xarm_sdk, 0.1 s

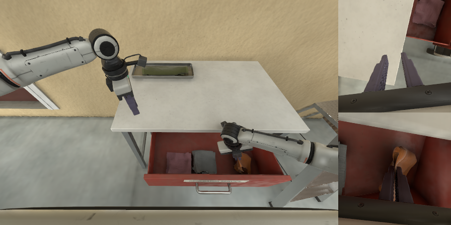R 371 -346 670, -5 -45 -89, 1 -89 45, 4. L 489 142 917, 0 -10 -99, -94 -34 4, 31. Base. Head 0 52. Camera 145 0 1328, 62 0 -79, 0 -100 0
right.set_servo_cartesian([371.4, -345.9, 669.9, 153.4, 2.8, -0.9])
right.set_gripper_position(30)
left.set_servo_cartesian([488.6, 141.6, 916.7, 178.0, -5.5, -70.1])
left.set_gripper_position(205)
base.move(0.0, 0.0, 0.0)
head.move(0.1, 51.9)

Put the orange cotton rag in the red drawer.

right.set_servo_cartesian([371.3, -334.7, 661.7, 150.8, 2.7, -1.1])
right.set_gripper_position(0)
left.set_servo_cartesian([488.6, 141.7, 916.8, 178.0, -5.6, -70.1])
base.move(-0.1, 0.0, 0.0)
head.move(0.1, 52.1)
